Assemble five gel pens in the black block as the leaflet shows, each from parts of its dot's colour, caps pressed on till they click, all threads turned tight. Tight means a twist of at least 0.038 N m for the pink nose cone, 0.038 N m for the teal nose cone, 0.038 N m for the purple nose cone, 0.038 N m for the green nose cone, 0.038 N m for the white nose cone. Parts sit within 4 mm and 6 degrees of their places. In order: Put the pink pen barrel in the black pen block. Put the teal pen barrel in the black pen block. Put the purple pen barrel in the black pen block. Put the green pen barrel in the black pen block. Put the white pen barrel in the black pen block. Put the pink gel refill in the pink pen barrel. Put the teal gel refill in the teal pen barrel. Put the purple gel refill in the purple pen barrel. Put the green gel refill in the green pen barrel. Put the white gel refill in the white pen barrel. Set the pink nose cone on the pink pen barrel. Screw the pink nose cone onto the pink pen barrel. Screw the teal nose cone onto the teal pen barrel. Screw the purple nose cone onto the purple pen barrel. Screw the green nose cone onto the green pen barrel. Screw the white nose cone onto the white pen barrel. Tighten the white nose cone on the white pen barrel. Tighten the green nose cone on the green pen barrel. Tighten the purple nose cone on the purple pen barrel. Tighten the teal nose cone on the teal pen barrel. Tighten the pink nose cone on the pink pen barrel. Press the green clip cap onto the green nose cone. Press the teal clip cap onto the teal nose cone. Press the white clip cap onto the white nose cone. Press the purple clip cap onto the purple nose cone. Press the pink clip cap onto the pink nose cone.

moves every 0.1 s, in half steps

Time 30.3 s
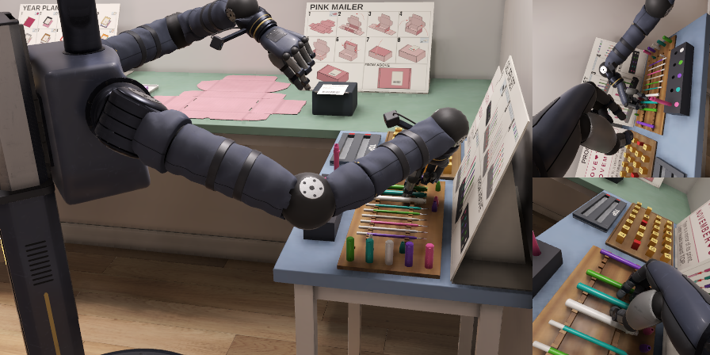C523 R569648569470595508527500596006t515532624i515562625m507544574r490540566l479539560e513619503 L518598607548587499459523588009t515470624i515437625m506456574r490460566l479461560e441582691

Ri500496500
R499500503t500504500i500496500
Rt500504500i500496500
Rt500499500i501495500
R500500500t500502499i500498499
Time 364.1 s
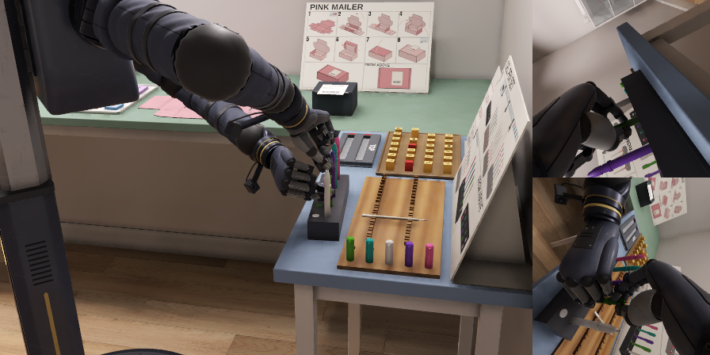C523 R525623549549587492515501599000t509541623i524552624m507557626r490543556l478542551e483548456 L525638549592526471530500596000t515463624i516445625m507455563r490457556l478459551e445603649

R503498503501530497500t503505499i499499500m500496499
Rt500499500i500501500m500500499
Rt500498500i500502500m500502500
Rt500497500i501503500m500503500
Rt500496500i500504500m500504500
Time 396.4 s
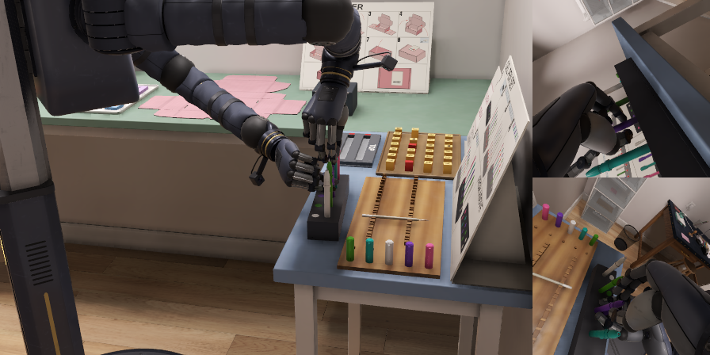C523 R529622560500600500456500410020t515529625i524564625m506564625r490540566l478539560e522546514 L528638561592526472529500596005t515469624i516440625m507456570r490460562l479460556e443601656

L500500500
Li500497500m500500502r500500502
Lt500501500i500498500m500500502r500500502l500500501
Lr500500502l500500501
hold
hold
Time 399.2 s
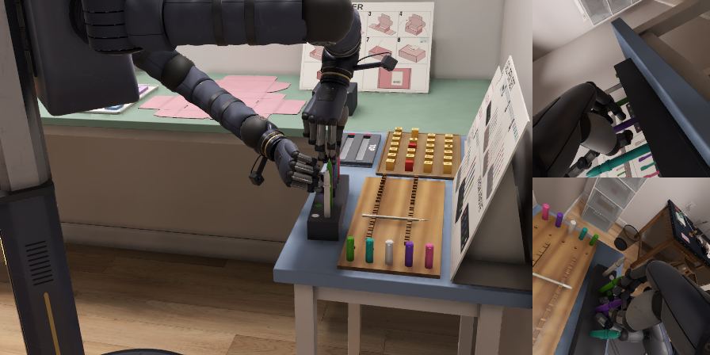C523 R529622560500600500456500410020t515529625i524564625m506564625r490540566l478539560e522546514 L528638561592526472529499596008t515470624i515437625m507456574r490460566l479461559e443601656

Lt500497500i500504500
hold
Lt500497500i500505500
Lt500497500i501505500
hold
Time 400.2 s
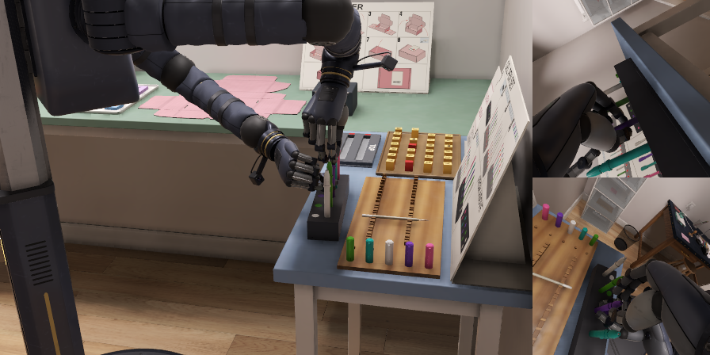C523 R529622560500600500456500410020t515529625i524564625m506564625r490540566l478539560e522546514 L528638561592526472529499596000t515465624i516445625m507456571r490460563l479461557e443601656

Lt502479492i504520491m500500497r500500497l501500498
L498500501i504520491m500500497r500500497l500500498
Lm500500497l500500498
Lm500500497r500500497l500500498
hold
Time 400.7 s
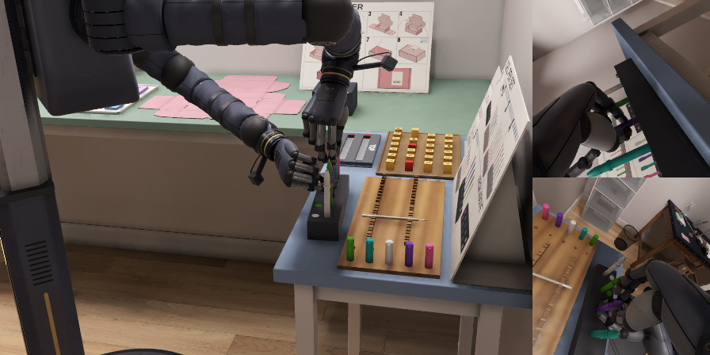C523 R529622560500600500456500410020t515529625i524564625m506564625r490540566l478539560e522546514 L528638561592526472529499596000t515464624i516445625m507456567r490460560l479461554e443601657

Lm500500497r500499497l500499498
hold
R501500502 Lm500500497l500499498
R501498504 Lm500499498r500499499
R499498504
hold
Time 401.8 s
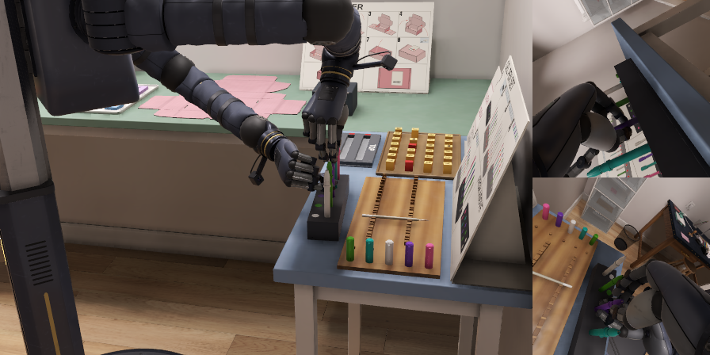C523 R529621561500600500456500410010t515535624i524561625m506560625r490540566l478539560e522546515 L528638561592526472529499596000t515464624i516445625m507455563r490458556l478458551e443601657

Rt500503500i500496500m500495500
Rt500504500i500496500m500495500
Ri500496500m500495500
Rt500499500i500496500m501500500
Ri500496500
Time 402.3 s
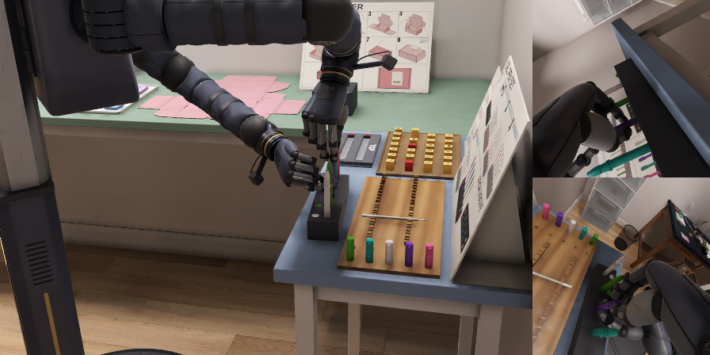C523 R529621561500600500456500410005t516536625i524555625m506556626r490540566l478539560e522546515 L528638561592526472529499596000t515464624i516445625m507455563r490458556l478458551e443601656

Ri500496500m500501499
Rt500503499i499500500m500497499
Rt500508498i499499499m499495498r500500499l501500499
Rt500511497i499497498m499494498r500500497l501500497
hold
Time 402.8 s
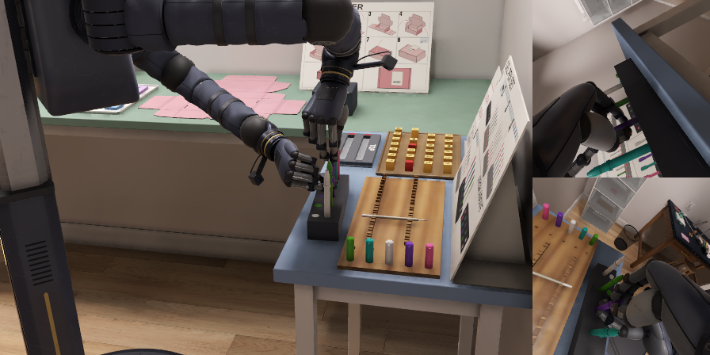C523 R529621561500600500456500410001t516538624i523553625m506555625r490540564l479539558e522546515 L528638561592526472529499596000t515464624i516445625m507455563r490458556l478458551e443601656

R501500502500508500500m500494497r500500497
R500500500500544500500i499497499r500500497l501501497
R500500500500584500500t500509497e497508480 Lt503479491r500499500
R501502497500602500500t501510497r500500497
R501500497500606500500r500501497l500500498
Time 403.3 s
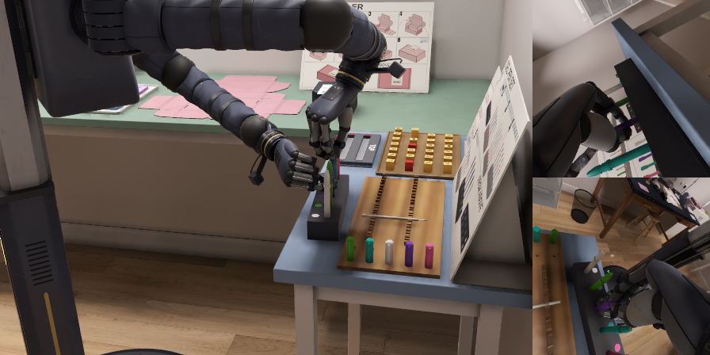C523 R530621561500600500412500453001t515539624i523553625m506556625r490540560l479540554e521548511 L528638561592526472529499596000t515464624i516445625m507455563r490457556l478458551e443601657

R499500498500606500500l500500498e483508440
R499500498500606500500m500493497r500501497l500500498
R497502499502606499500e474498424
R497502499502606499500
R499500498502606499500r500501499l500501499
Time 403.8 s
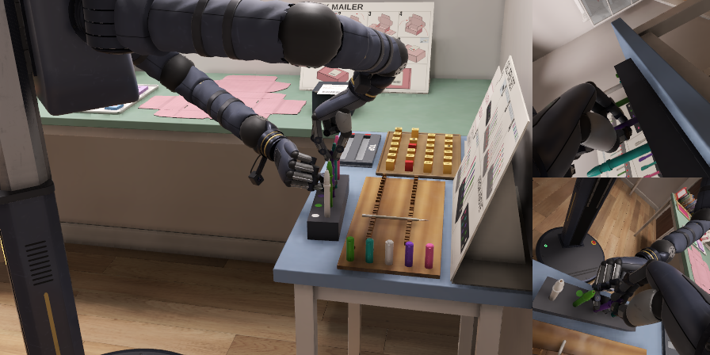C523 R529621561501600499413501550000t516539624i523553625m507556626r490541557l479540552e515549492 L528638561592526472529499596000t516464623i516445625m507455563r490457556l478458551e443601656

R499502498502606499500
R499502498502606499500e450490422
R497502499502602499500m499493497r499501499l500501499
R498502501502590499500
R498502501500576500500
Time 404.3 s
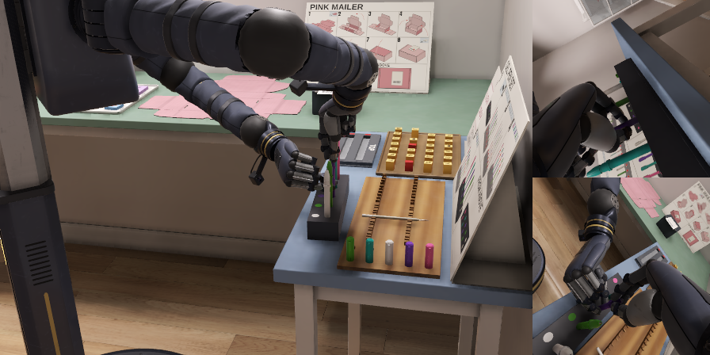C523 R529621560500600499488501599000t516539624i523553625m506555625r490543556l478542551e502547472 L528638561592526472529499596000t516464624i516445625m507455563r490457556l478458551e443601656

R498500501500568500500
R498500501502564499500
R498500501502562499500
R498502501500560500500
R498502501500562500500 L498500501
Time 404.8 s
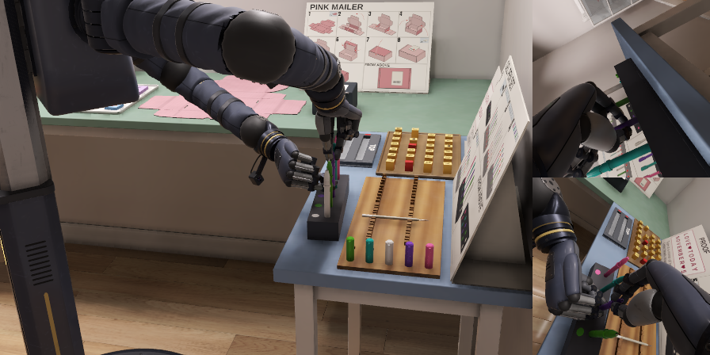C523 R529621561500600500546500589000t516539624i523553625m506555625r489543556l478542551e497547467 L528638561592526472529499596000t516464624i516445625m507455563r490457556l478458551e443601656

R500502500500566500500
R501502502500568500500
R501500502500574500500
R501500502498588501500e543510544
R503502501497598499500
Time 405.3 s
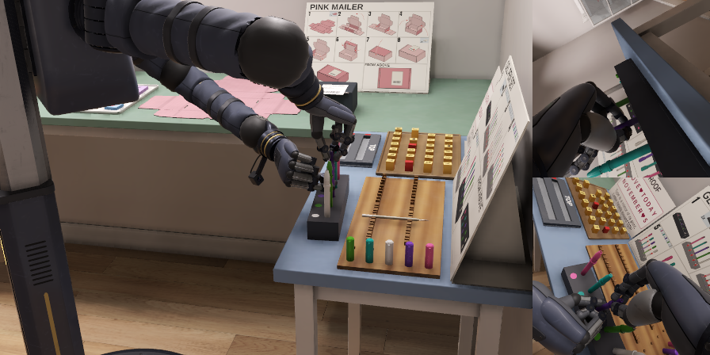C523 R529621561499600500594500535000t516539624i523553625m506555625r489543556l478542551e501550472 L528638561592526472529499596000t516464623i516445625m507455563r490457556l478458551e443601656

R503502503497604499500
R501502502498606501500e561528595
R501502502498606501500
R500500500497594499500t500506498i499498499m500496498e540524584
R498500501496554501500t500502500i500499500m500499500
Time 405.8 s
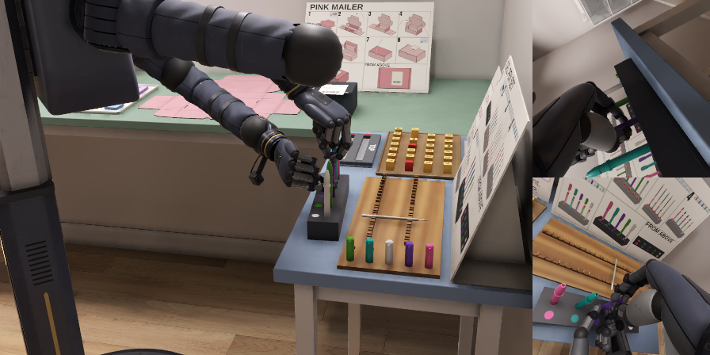C523 R529621561501600501585500448001t516538624i523553625m506555625r489543556l478542551e515557495 L528638561592526472529499596000t515464623i516445625m507455563r490457556l478458551e443601656

Rt500499500i500501500m500501500
R499500498498502501500t500498500i500503500m500503500
Rt500497500i500504500m500504500
Rt500495500i500507501m500506500r500500501l500500501
Rt500493500i500508501m500507500r500500503l500499504
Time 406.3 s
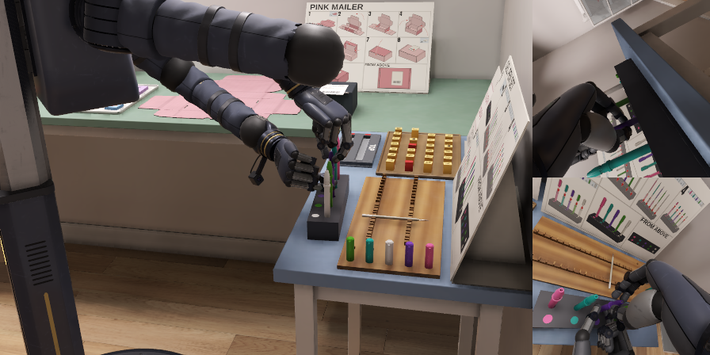C523 R529621561500600500584500446011t515533625i523559625m506561626r489543556l478542551e516557497 L528638561592526472529499596000t515464623i516445625m507455563r490457556l478458551e443601656

Rt500495500r500499503l501497504
Ri500504500m500502500r500498507l501499504
Rr500499504
R500500500500486500500r500501504l500500502
R500500500500446500500r500500502l500500502
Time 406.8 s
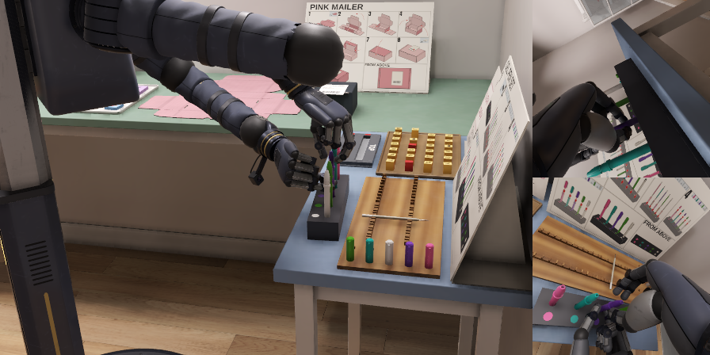C523 R529622561500600500589500454019t515529625i523564625m506564626r490542563l478540556e516557496 L528638561592526472529499596000t516464623i516445625m507455563r490457556l478458551e443601656

R500500500500412500500r500500502
R497500499500396500500l501500502e453468406
R497500497500394500500r500499501
R497498499502394499500r500499501
R498498501503398501500l500500501e442478429
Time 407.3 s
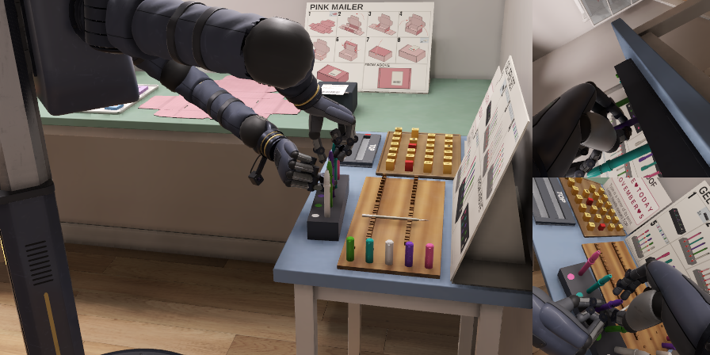C523 R529622561500600499588501547019t515529625i523564625m506564626r490540565l479540559e503550474 L528638561592526472529499596000t516464623i516445625m507455563r490457556l478458551e443601656

R500498500503412501500r500500501
R502498499502424499500
R502500499502430499500e488482485
R502500499502436499500
R504498499502442499500
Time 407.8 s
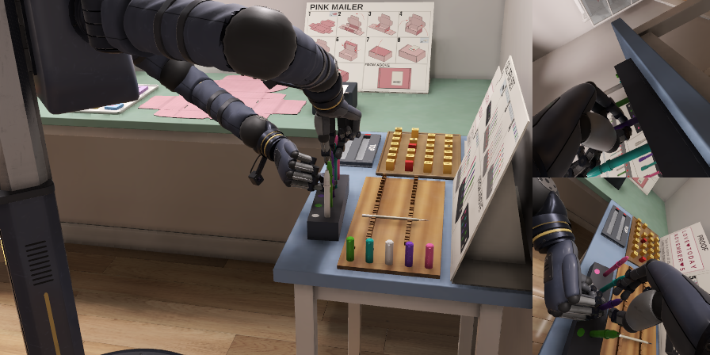C523 R529622560500600499538501592019t515529625i523564625m506564626r490541566l478540559e497546467 L528638561592526472529499596000t516464623i516445625m507455563r490457556l478458551e443601656

R502498499501442502500
R503498501500438500500
R501500502500434500500e522498522
R500500500500432500500
R500500500500424500500
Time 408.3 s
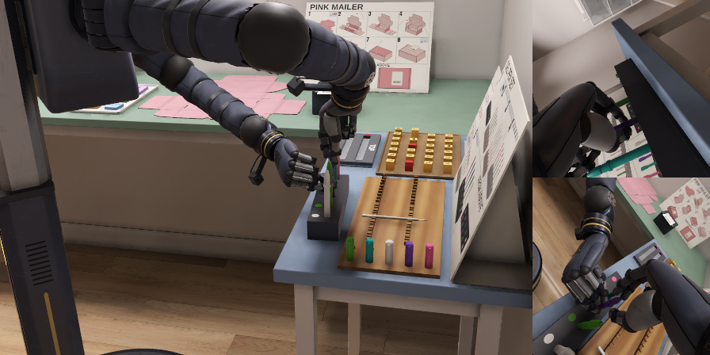C523 R529622560501600499478501598019t515529625i523564625m506564626r490541566l478540559e502545472 L528638561592526472529499596000t516464623i516445625m507455563r490457556l478458551e443601656

R498500501501410502500e544506553
R499500503501398502500 Li504519492
R501498504500394500500
R501500502500394500500e548502585
R501500502500394500500
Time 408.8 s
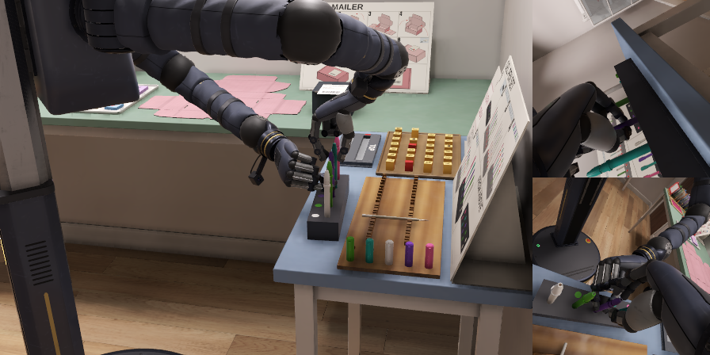C523 R529622561500600501407500538019t515529625i523564625m506564626r490541566l478540559e514547490 L528638561592526472529499596000t515464623i516444625m507455563r490457556l478458551e443601656

R501500502497394499500
R500500500497394499500e528492579
R502500499497394499500
R500500500497394499500
R500502500497394499500e511488551
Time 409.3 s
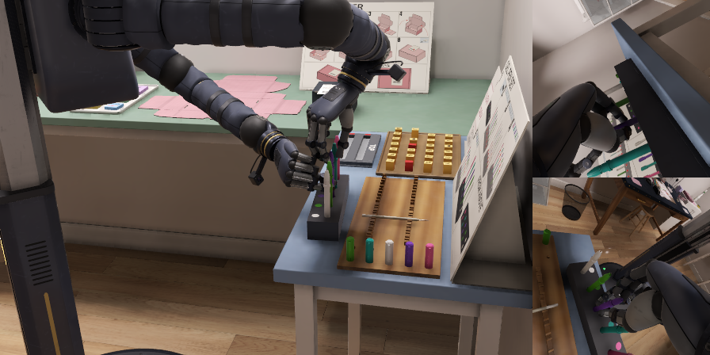C523 R529622561499600501419500442019t515529625i523564625m506564626r490541566l478540559e521546510 L528638561592526472529499596000t515464623i516444625m507455563r490457556l478458551e442601656

R502500499499394496500
R502498499499414498500
R500498500499456498500e502490512
R500500500499488498500
hold
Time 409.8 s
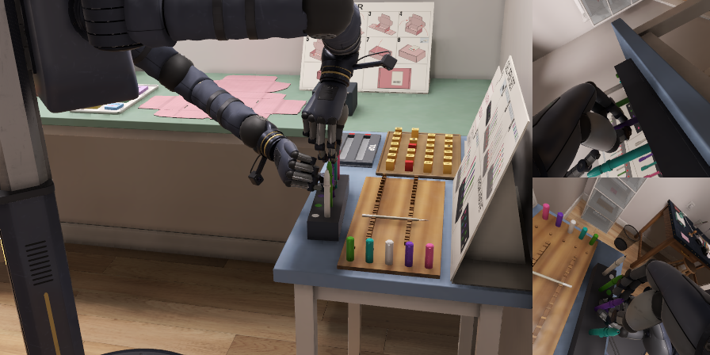C523 R529621561500600500456500410019t515529625i523564625m506564626r490541566l478540559e522543516 L528638561592526472529499596000t515463623i516444625m507455563r490457556l478458551e443601656

R500502500
hold
hold
R497500499
R495500498t500504500i500497500m500496500
Rt500506500i500495500m500495500
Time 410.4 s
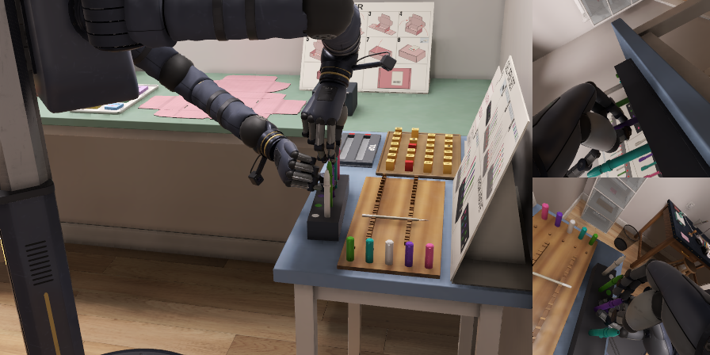C523 R529622561500600500456500410018t515530625i523563625m506563626r490541566l478540559e522543516 L528638561592526472529499596000t515463623i516444625m507455563r490457556l478458551e443601656

Rm500494500
R500500500t500505500i500495500m500494500
Rt500505500i500495500m500494500
Rt500505500i500495500m500494500
Rt499500500i500494500m500499500
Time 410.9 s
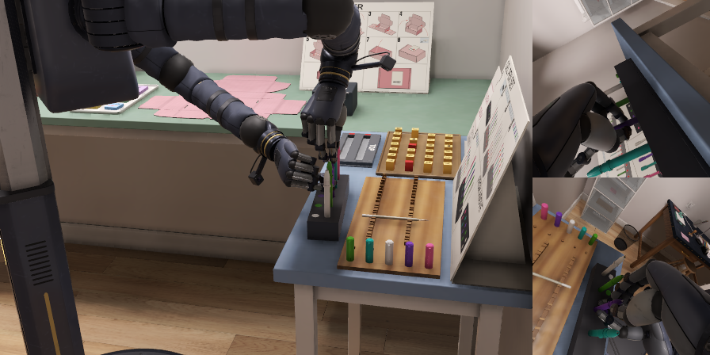C523 R529622561500600500456500410004t515536625i524556626m506555626r490541566l478540559e522543516 L528638561592526472529499596000t515463623i516444625m507455563r490457556l478458551e443601656

Rt500503499i500497500m500498499
Rt500508498i499498499m500496498r500500499
Rt501513496i499498498m500494497r500500497l501500498
R500502500500504500500t501511496
R500502500500540500500t500509497i499497498r500500497l501500497
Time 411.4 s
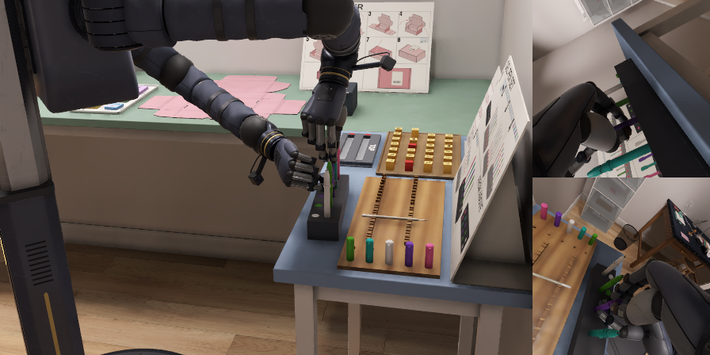C523 R529622561500600500455500411001t516539624i524555625m506555626r490541564l479540558e522544516 L528638561592526472529499596000t515463623i516444625m507455563r490457556l478458551e443601656

R500500500500582500500r500500497e497510480
R501500497500602500500t500509497i499496499l501500498
R501500497500606500500t500510497r500500497l500500498
R499500498500604500500t501512496i499495499m500494497l500500498e487508443
R499500498500604500500i499495498r500501497l500500498
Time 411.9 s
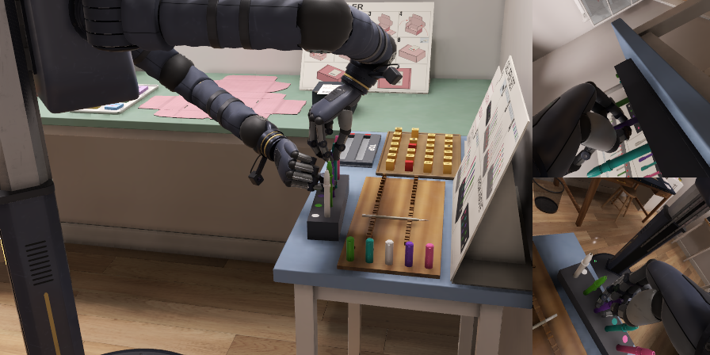C523 R529622560500600499402500480001t516538624i524554625m506555626r490540560l479540554e520547505 L528638561592526472529499596000t515463623i516444625m507455563r490457556l478458551e443601656

R499500498502606499500r500501497l500501498e472500419
R499500498502606499500m499493497l500501498
R499500498502604499500r500501498l500501498
R497500499502604499500e454496416
R497500499502606499500
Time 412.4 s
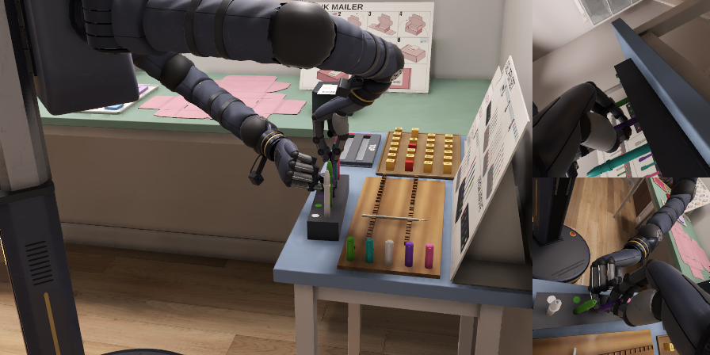C523 R529622560500600499430501572001t516538624i524554625m506555626r490542557l478541551e510547483 L528638561592526472529499596000t515463623i516444625m507455563r490457556l478458551e443601656

R497500499501604497500r500501499l500501499
R497500499501590497500
R498500501502574499500e468488462
R499500503500568500500
R499500503500564500500i499496499
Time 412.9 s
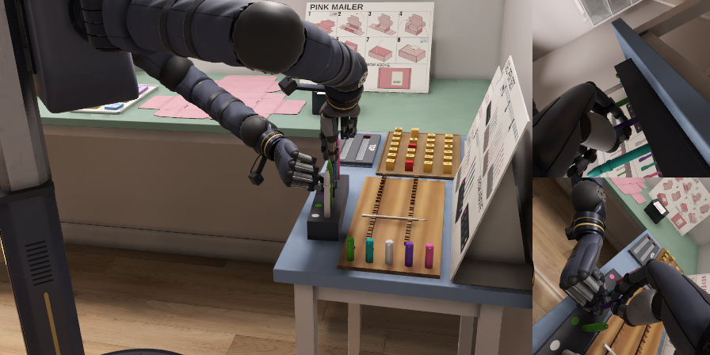C523 R529622560500600499505501600001t516539624i524554625m506555626r490542556l478542551e500544470 L528638561592526472529499596000t515463623i516444625m507455563r490457556l478458551e443601656

R496500501502560499500
R496500501500558500500
R498502501500560500500
R500502500500564500500
R500502500500566500500i499496498
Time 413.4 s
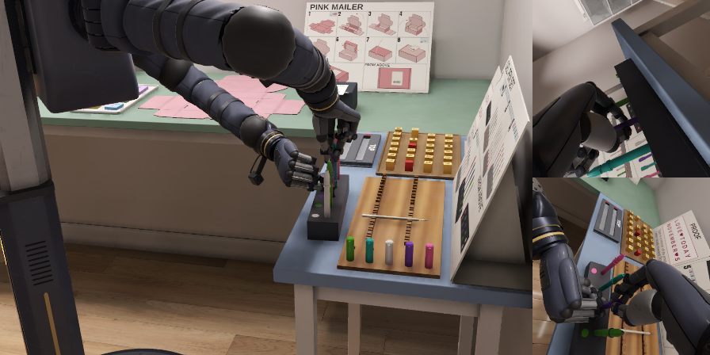C523 R528622560500600500559500581001t516539624i524554625m506555626r490542556l478542551e497546467 L528638561592526472529499596000t515463623i516444625m507455563r490457556l478458551e443601656

R501500502499570498500
R501500502499584498500
R501500502500596500500e553514562
R501500504498602501500
R501500504498606501500
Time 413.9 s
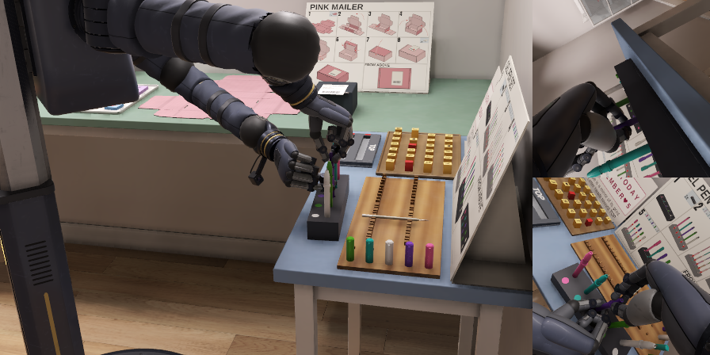C523 R528622560500600501599500513001t516539624i524554625m506555626r490542556l478542551e507550479 L528638561593526472529499596000t515463623i516444625m507455563r490457556l478458551e443601656

R501502502498608501500e557522599
R500500500498602501500t501509497i499497499m500494497
R498500501496566499500t500504499i500499500m500498499
R498500501496524501500t500499500i500501500m500501500 Lt503480492i504521491
Rt500498500i500502500m500502500
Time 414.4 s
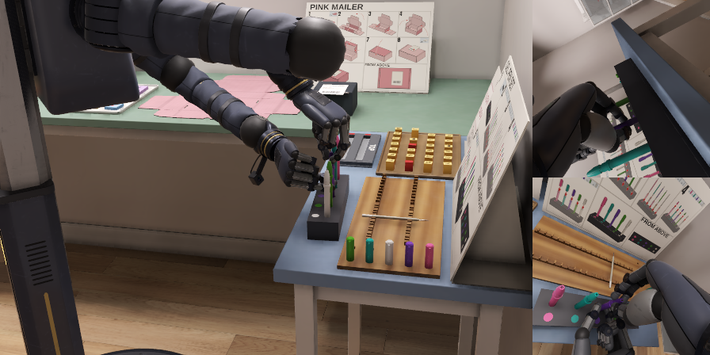C523 R529622561500600500584500446002t516538625i524555625m506556626r490542556l478542551e516555497 L528638561592526472529499596000t515463623i516444625m507455563r490457556l478458551e443601656

Rt500497500i500503500m500503500
Rt500496500i500504500m500504500
Rt500493500i500508500m500509499r500498503l500499501
Rm500507499r500498506l501498505
Rm500504500r500499505l501498504 Lt503481493i504520492
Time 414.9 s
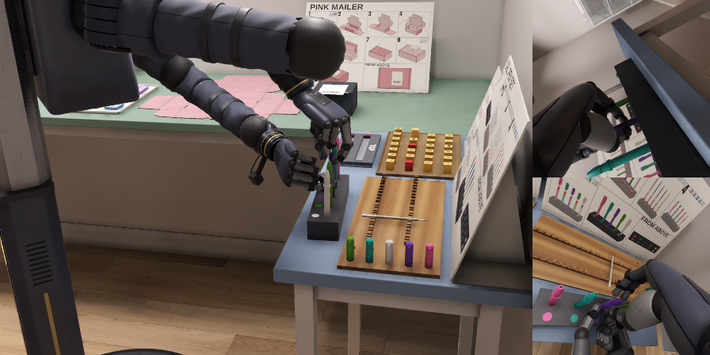C523 R528622561500600500584500446017t515531625i524563625m506564625r490541559l478541552e516555497 L528638561592526472529499596000t516463623i516444625m507455562r490457556l478458551e443601656

Rr500500503l501498506
R500500500500496500500m500499500r500500502
R500500500500460500500r500500502l500500504 Lt502482493i503518492
R499500498500418500500r500500502l500500502e470478432 Lt502484494i503516493
R499500496500398500500r500500502 Lt502485495i503515494
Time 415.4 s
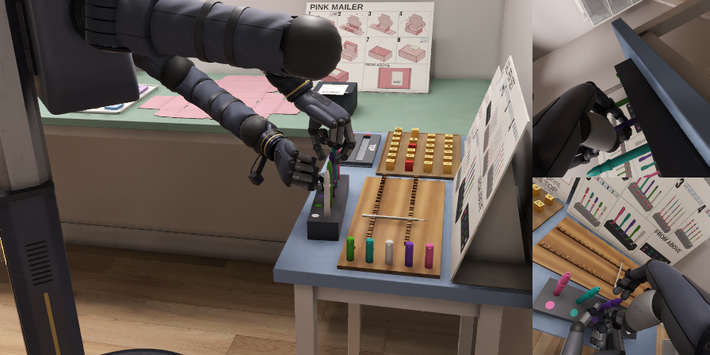C523 R529622561500600499597500474020t516529624i524564625m506564625r490541563l478539559e514553490 L528638561592526472529499596000t516464624i516445625m507455562r490457556l478458551e443601656

R497498497502394499500r500500502e442474406
R497498499502396499500r500500502 Lt502484494
R500500500500398500500
R502500499500410500500e454480446 Le500502500
R499498498503422501500 Lt502483494i502517493
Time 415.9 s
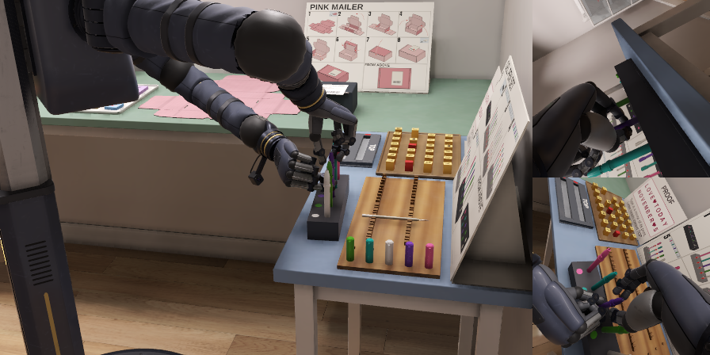C523 R528622560500600498578501563020t516529624i524564625m506564625r490541566l479539559e500547470 L528638561592526472529499596000t516464624i517444625m507455562r490457556l478458551e443601656

R500498500503430501500 Lt502482493
R502500499503436501500
R502500499503440501500
R502498499502442499500
R503498501500442500500
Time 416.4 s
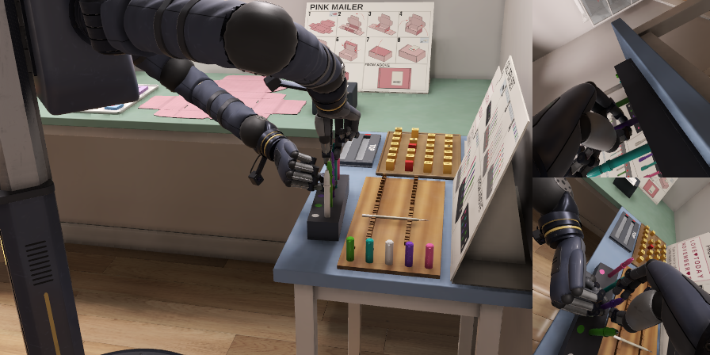C523 R528622560500600499528501596020t516529624i524564625m506564625r490541566l479539559e498544468 L528638561592526472529499596000t516464624i516444625m507455562r490457556l478458551e443601656

R502500499500438500500
R500500500500436500500
R499500503500434500500
R501500502501420502500
R501500502501404502500
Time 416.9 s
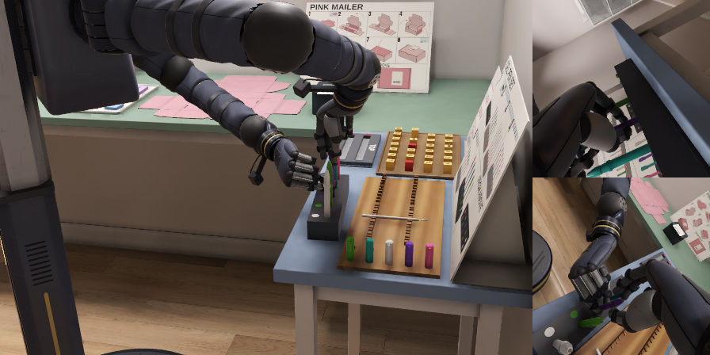C523 R529622560500600499464501593020t516529624i524564625m506564625r490541566l479539559e504546475 L528638561593526472529499596000t516464624i516444625m507455562r490457556l478458551e443601656

R501500502502396499500e550506570
R501500502500394500500
R501500502498392501500
R500500500498392501500e542500589
R500500500500394500500
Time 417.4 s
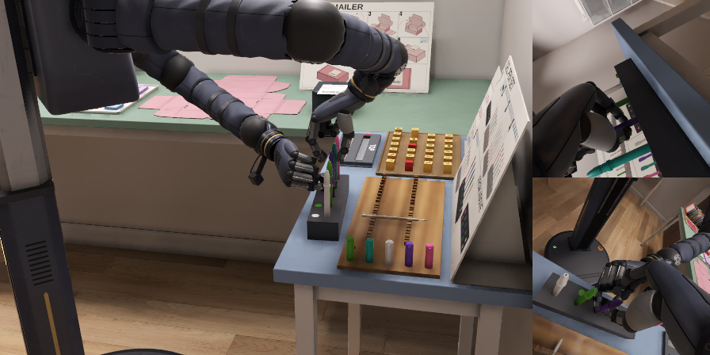C523 R529622560500600501402500520020t516529624i524564625m506564625r490541566l479539559e517547496 L528638561592526472529499596000t515464624i516444625m507455562r490457556l478458551e443601656

R500500500497394499500e527490577
R500500500497394499500
R502500499497394499500
R502500499499394498500e510484547
R500500500499396498500
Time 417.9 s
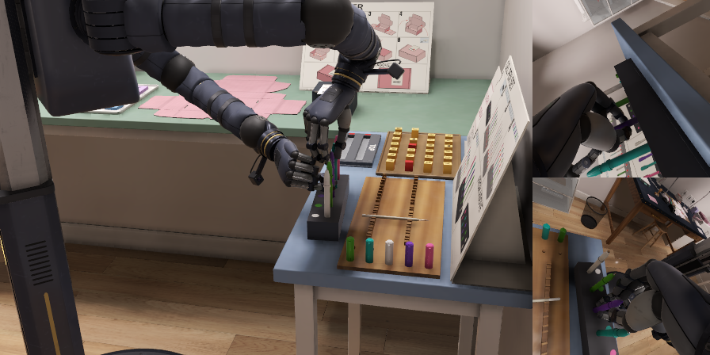C523 R529622561499600501431500428020t516529624i524564625m506564625r490541566l479539559e521545513 L528638561592526472529499596000t515464624i516444625m507455562r490457556l478458551e443601657

R500500500499430498500
R500500500497474499500
R502500499499496498500
hold
R500500500
